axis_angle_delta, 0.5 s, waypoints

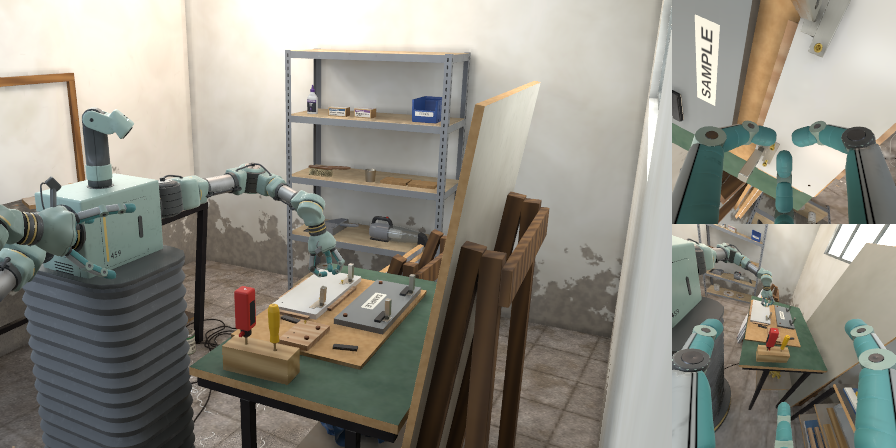R 373 -300 463, 19 94 -29, 95 -25 -17, 142, tips 0 -82 147, 71 41 147, -71 41 147. L 422 560 91, 23 14 -96, -56 -79 -25, 20, tips 0 18 132, 16 -9 133, -16 -9 132. Base. Camera 1344 -1160 859, -44 85 -29, 88 47 1

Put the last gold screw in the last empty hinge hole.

right position: 0.1 0.0 0.0
left position: 0.3 -11.2 3.0; rotation: 0.50 -0.86 0.00 13.0; thumb: 0.0 0.0 0.0; index: -0.1 0.0 0.0; middle: 0.0 0.0 0.0
base: 0.0 0.0 0.0
